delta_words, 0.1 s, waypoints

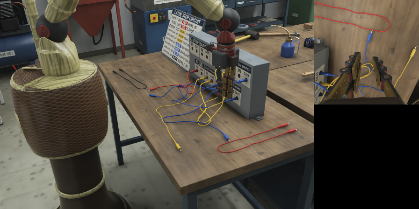R 217 537 1046, 0 100 2, -81 1 -59, 26. Base. Camera 716, -3 47 88, 100 7 0

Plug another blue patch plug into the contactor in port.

R right 9 up 1 near 16 cw 10 B501499500
